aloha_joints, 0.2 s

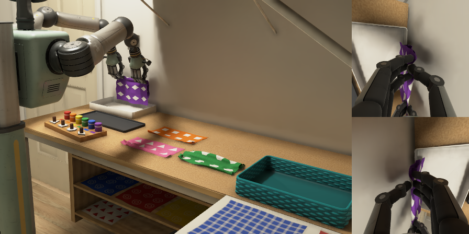R joints 108 -6 -119 44 -67 16 -32, 766 -26 957, 39 -3 -92, -92 7 -39, 0, tips 0 -6 143, 23 12 147, 0 11 147, -23 12 147. L joints 113 12 -126 61 -57 17 -40, 774 143 957, 39 -3 -92, 92 -7 39, 0, tips 0 4 143, 23 -3 144, 0 -12 148, -23 -1 144. Torso joints 648. Base. Camera -957 -1278 1373, 82 50 -28, 52 -85 3
[1.973, 0.211, -2.193, 1.058, -0.991, 0.304, -0.701, 0.00, 0.000, 0.004, 0.143, 0.023, -0.003, 0.144, 0.000, -0.012, 0.148, -0.023, -0.001, 0.144, 1.882, -0.096, -2.079, 0.761, -1.171, 0.272, -0.567, 0.00, 0.000, -0.006, 0.143, 0.023, 0.012, 0.147, 0.000, 0.011, 0.147, -0.023, 0.012, 0.147, 0.648, 0.000, 0.000, 0.000]

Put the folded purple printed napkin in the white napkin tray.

[1.958, 0.197, -2.199, 1.028, -0.984, 0.311, -0.709, 0.00, 0.000, -0.003, 0.140, 0.023, -0.003, 0.144, 0.000, -0.001, 0.144, -0.023, -0.001, 0.144, 1.866, -0.110, -2.093, 0.726, -1.161, 0.282, -0.579, 0.00, 0.000, 0.000, 0.140, 0.023, 0.012, 0.147, 0.000, 0.003, 0.144, -0.023, 0.012, 0.147, 0.648, 0.000, 0.000, 0.000]
